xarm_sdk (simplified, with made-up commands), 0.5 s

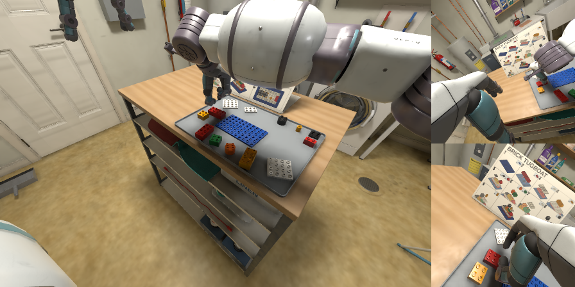R 732 292 62, 0 0 -100, 99 -16 0, 9, tips 24 37 133, 26 79 135, 8 55 93. L 536 496 299, 0 0 -100, -100 0 0, 119, tips 21 14 152, 30 -130 154, 6 -130 154. Camera 254 40 362, 64 35 -69, 48 -88 0
right.set_servo_cartesian([732.0, 292.0, 62.1, -179.9, -0.2, 80.7])
right.set_gripper_position(66)
right.move_thumb(24.0, 37.2, 133.3)
right.move_index(26.4, 79.2, 135.4)
right.move_middle(8.4, 54.5, 93.0)
left.set_servo_cartesian([536.5, 496.3, 299.1, 180.0, 0.0, -90.0])
left.set_gripper_position(850)
left.move_thumb(21.4, 13.5, 151.9)
left.move_index(29.9, -129.6, 153.6)
left.move_middle(5.7, -130.1, 154.5)

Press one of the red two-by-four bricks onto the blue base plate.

right.set_servo_cartesian([731.7, 293.2, 36.5, -179.9, -0.2, 80.2])
right.set_gripper_position(67)
right.move_thumb(23.9, 37.4, 133.2)
right.move_index(26.4, 79.4, 135.5)
right.move_middle(8.4, 54.5, 93.1)
left.set_servo_cartesian([536.4, 496.0, 299.5, 180.0, -0.1, -90.0])
